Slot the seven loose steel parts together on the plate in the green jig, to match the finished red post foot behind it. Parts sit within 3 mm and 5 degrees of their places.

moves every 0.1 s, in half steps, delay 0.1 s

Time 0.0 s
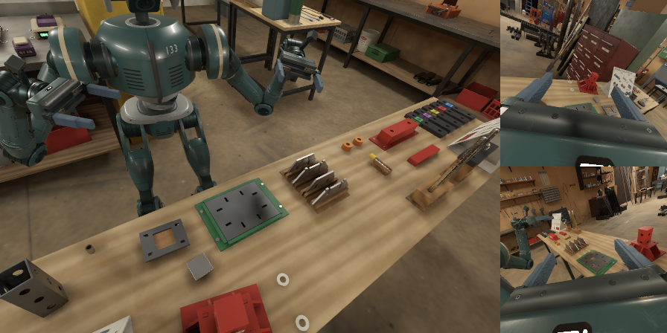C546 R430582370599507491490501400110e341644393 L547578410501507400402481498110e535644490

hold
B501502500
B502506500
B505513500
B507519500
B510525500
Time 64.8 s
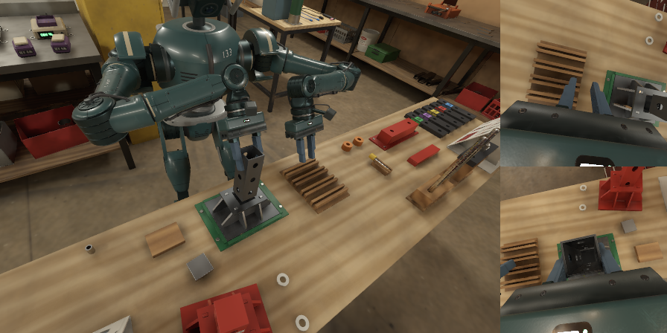C546 R515611358527579445415492448050e433582358 L560626385525588459415500448028e600591459

R501516502499502503500
R502512504
R503506510
R503502514
R500500509504500498500
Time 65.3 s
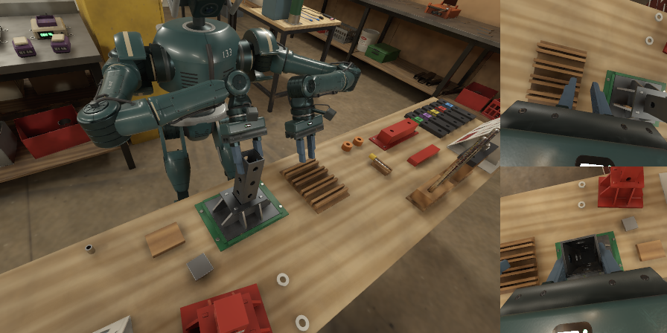C546 R516614360525579445415491448050e435584358 L560626385525588459415500448028e600591459

R499502498510500497500
R499504489513500495500
R498508488513500495500
R496510488511500494500
R497512490507500496500
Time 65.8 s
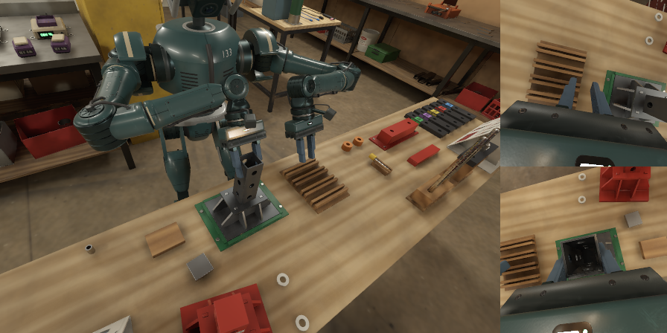C546 R515617357528584453415499448050e431587358 L560626385525588459415500448028e600591459

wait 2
R500496500
hold
R500498500
R500506500
R500518500
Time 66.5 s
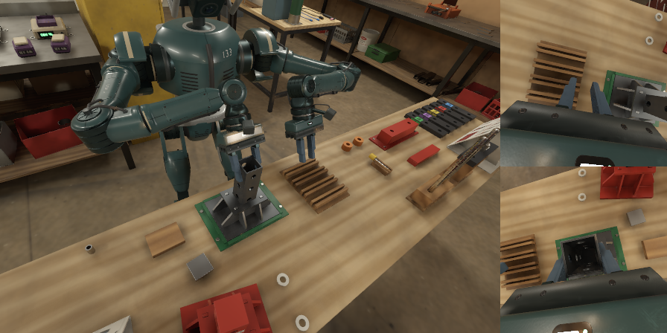C546 R515618357528584454415499448050e430588358 L560626385525588459415500448028e600591459

R498530501
R498536501
R498538501
R499534503
R501524502
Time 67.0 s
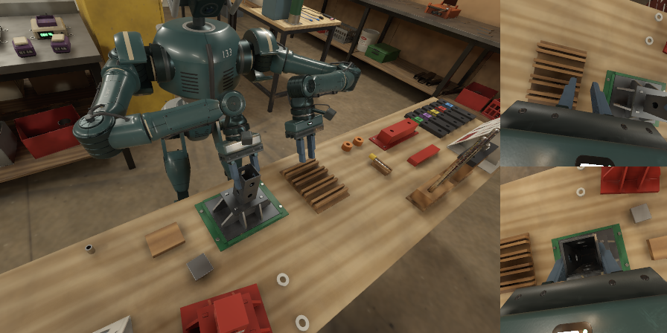C546 R515628356528584454415499448050e429593358 L560626385525588459415500448028e600591459

R501516502
R501506502
R498502501
hold
hold
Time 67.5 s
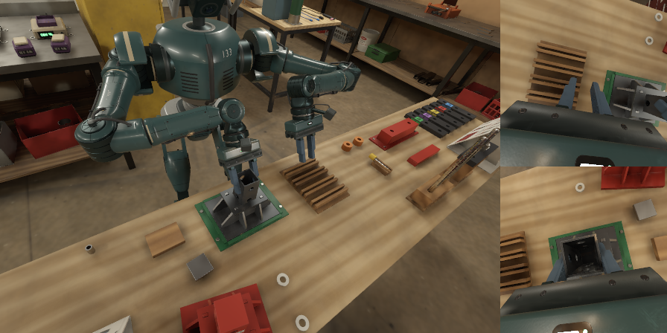C546 R515631356528584453415499448050e429595358 L560626385525588459415500448028e600591459

hold
R502504499501500502528
hold
hold
hold
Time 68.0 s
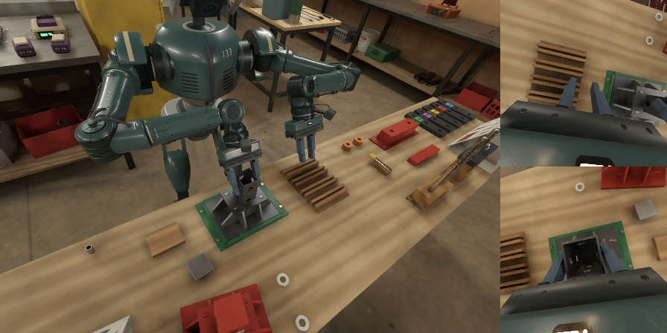C546 R515631356528584454415499448073e429595358 L560626385525588459415500448028e600591459

R498500501
hold
R500488500
R500466500
R500442500
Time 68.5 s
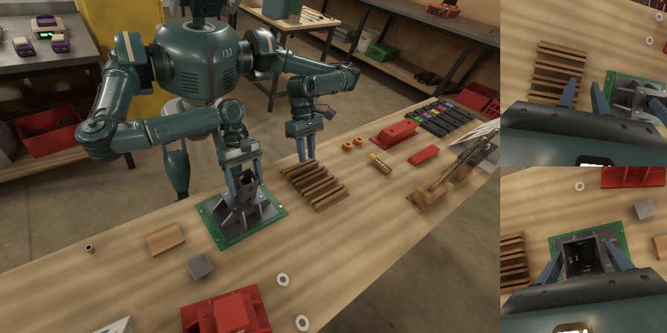C546 R515629356528584454415499448078e429593358 L560626385525588459415500448028e600591459

R499424498
R492424484
R479444466500498500500
R465474446502496499500
R454502431502496499500
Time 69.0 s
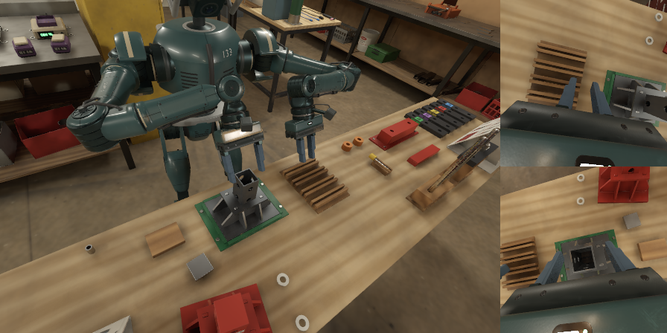C546 R512613352528584454416499447078e425586357 L560626385525588459415500448028e600591459

R448524424500496500500
R448538424500494500500
R450548427500494500500
R451552429500494500500
R452558431500496500500e449522511
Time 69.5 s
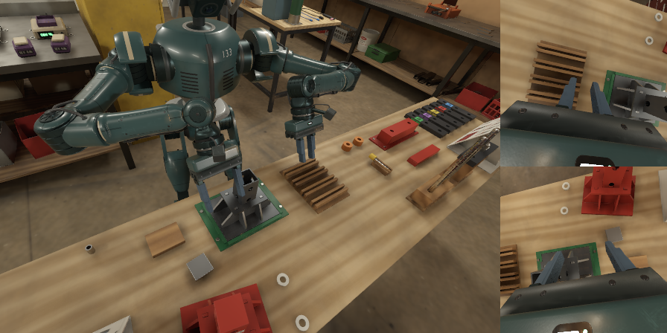C546 R498621332531585456418500442078e407593358 L560626385525588459415500448028e600591459

R455562433500496500500e456522512
R459566440500496500500e464526513
R462570446500496500500e468526512
R471562459
R483546477
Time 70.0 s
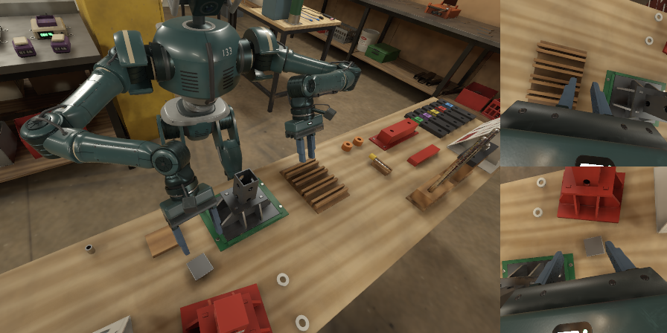C546 R487640314532585458421500439078e398599361 L560626385525588459415500448028e600590459

R494530492
R499516498
R500508500
hold
hold
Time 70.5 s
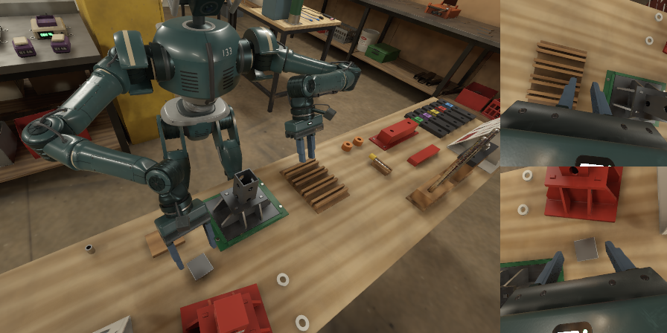C546 R486645313532585458421500439078e397601362 L560626385525588459415500448028e600590459

hold
R506514494
R510532490499502498500
R509550491
R504554495
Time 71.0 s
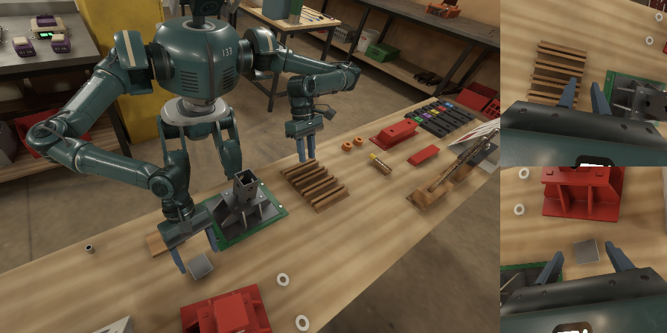C546 R487651311533584457420500440078e399604362 L560626385525588459415500448028e600590459

R502546499
R500536500
R498522501
R498510501
hold
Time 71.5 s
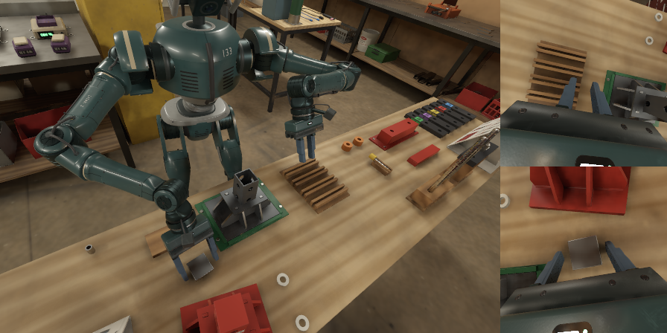C546 R488659311533584457420500440078e400608363 L560626385525588459415500448028e600590459

hold
hold
R500500500500500500460
R500500500500500500460
R500500500500500500460
R500500500500500500460
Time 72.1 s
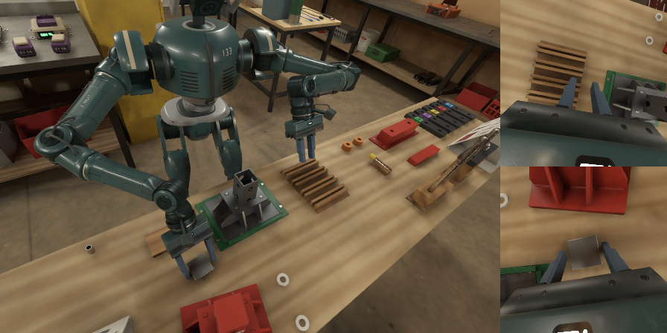C546 R487659311533584457420500440053e400608363 L560626385525588459415500448028e600590459

R500500500500500500460
R500500500500500500490
R502488499500500500490
R503466501500500500490
R506436508498500501500
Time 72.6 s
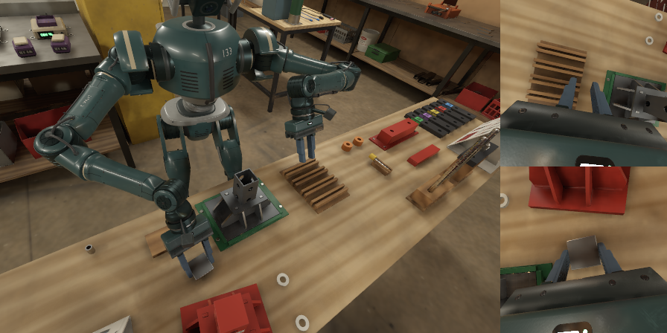C546 R488655312532584457420500440052e400607362 L560626385525588459415500448028e600590459

R509410518499500503500
R519400531500502504500
R528402544500502504500e524454485
R535410556500504504500e533452485
R538416563501504506500
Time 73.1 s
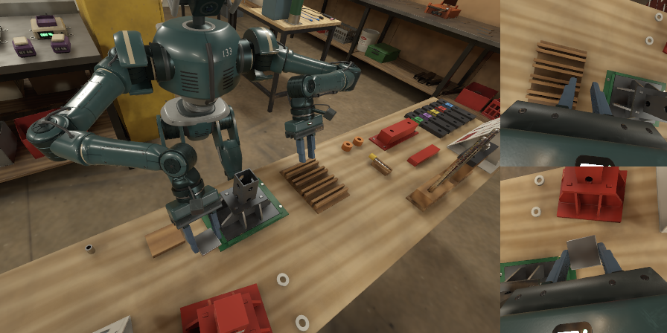C546 R493632321528586457419497442052e404596359 L560626385525588459415500448028e600590459

R542422570502504508500
R544428574502504508500
R545436576502504508500
R543446572501504506500
R541456569501504506500
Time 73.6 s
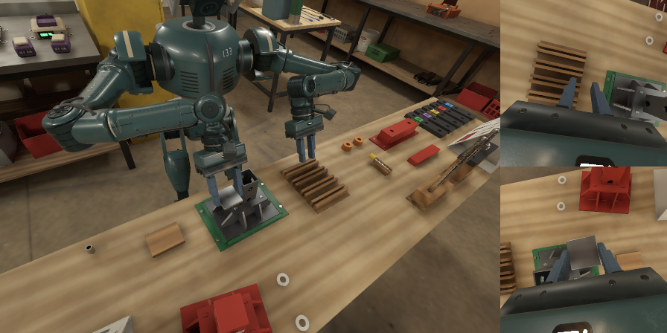C546 R504614341520588457417492445052e421585357 L560626385525588459415500448028e600590459

R538466563501504506500
R534476559503502505500e554468508
R531486554503502505500e546462510
R524500541500502504500e536474508
R517514527e523490506
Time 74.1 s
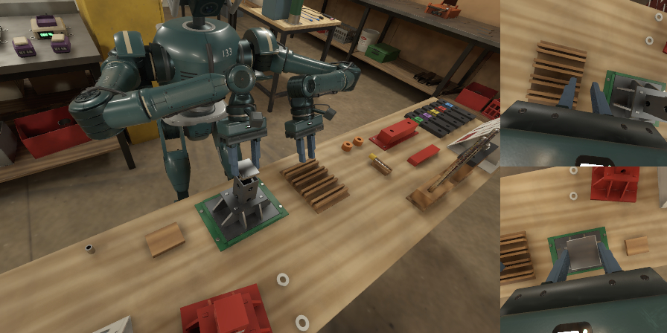C546 R514610357514589458416488447052e435577359 L560626385525588459415500448028e600590459

R508522514e510506502
R501516506
R499510503500500500500
R500506500
hold
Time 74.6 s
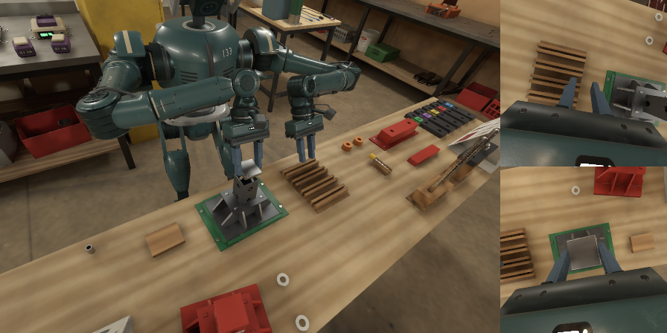C546 R514614358514590458416488447052e436579359 L560626385525588459415500448028e600590459

R500500500
hold
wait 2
R498506501
R496514502
R496516502
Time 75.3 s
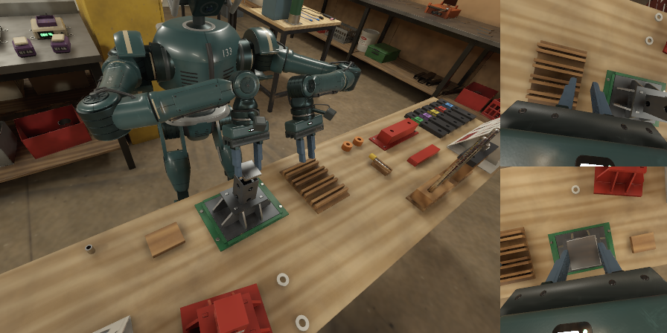C546 R514616358514590458416488447052e435580359 L560626385525588459415500448028e600590459

R500512500
R504506500
R509502500
R506502499499500494500
R502504499497500486500
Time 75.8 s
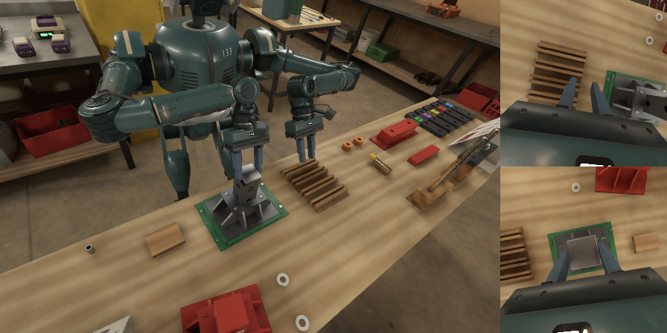C546 R515618358516589457416489447052e436581359 L560626385525588459415500448028e600590459

R496508502497500481500
R495512503497500481500
R496512502497500486500
R498510501497500490500
hold
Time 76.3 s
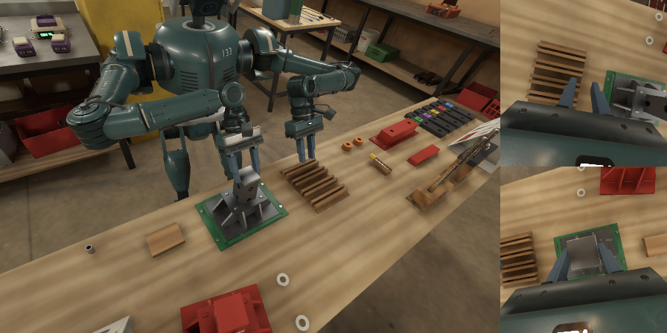C546 R514621358528585455415500447052e429585357 L560626385525588459415500448028e600590459

hold
hold
R500500500500500500526
hold
hold
hold
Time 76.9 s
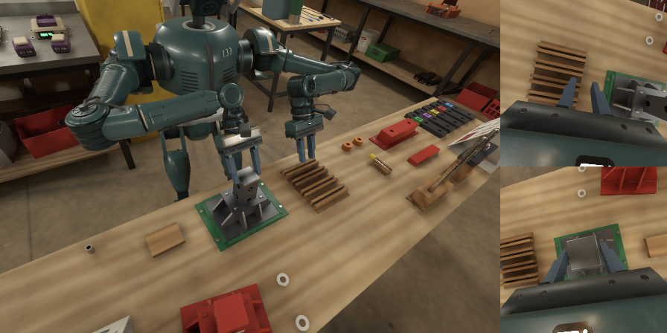C546 R514621358529584455415500447072e428586357 L560626385525588459415500448028e600590459

hold
hold
R500490500
R500470500
R497458506
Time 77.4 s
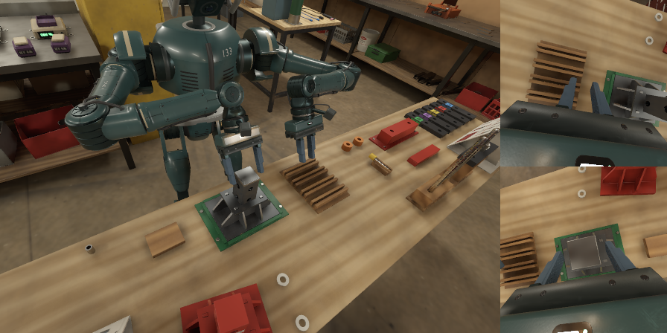C546 R514618358529584455415500447078e429584357 L560626385525588459415500448028e600590459

R488456520
R479454541
R468448563e500460504
R459444576e493434508
R456446580e485410515
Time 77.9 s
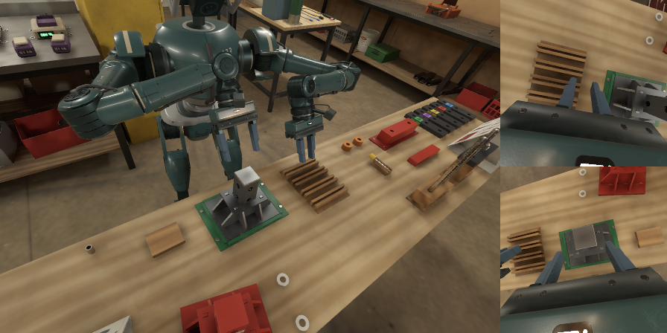C546 R506603373529584454415500447078e428574358 L560626385525588459415500448028e600590459

R462456568e487418518
R472470549e489436517
R484484529e491458514
R491492516
hold
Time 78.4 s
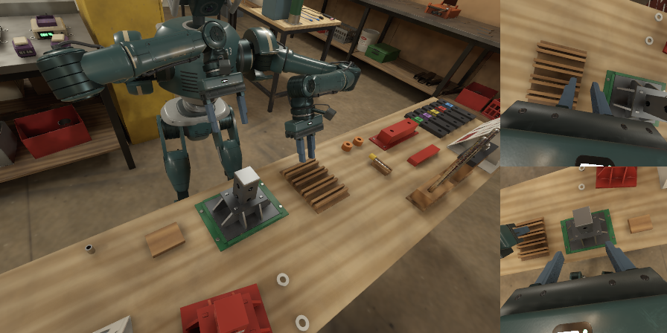C546 R500597383529584454415500447078e425559362 L560626385525588459415500448028e600590459

R501498502
hold
R500500500
hold
hold
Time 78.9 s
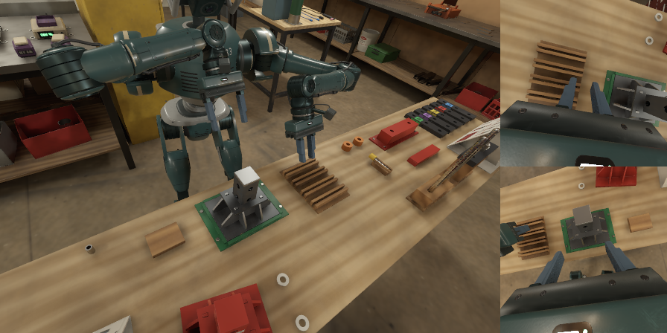C546 R500597383529584455415500447078e425559362 L560626385525588459415500448028e600590459

hold
hold
hold
hold
hold
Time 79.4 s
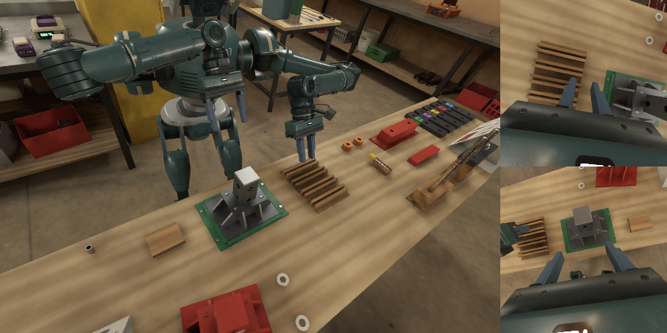C546 R500597383529584455415500447078e425559362 L560626385525588459415500448028e600590459

done
